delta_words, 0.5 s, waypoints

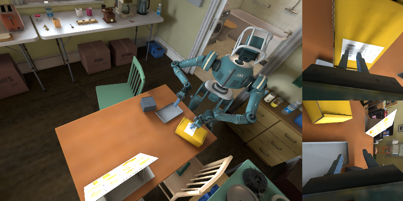R 377 1013 826, -47 52 -71, -29 -85 -44, 60. L 519 1064 660, -26 96 8, -54 -7 -84, 24. Base. Camera 1147, 12 76 64, 99 -16 0

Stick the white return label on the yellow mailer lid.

R left 1 down 1 near 1 tipaway 0 L right 45 up 50 near 18 tipnear 1 tipright 3 open 51 B500500500
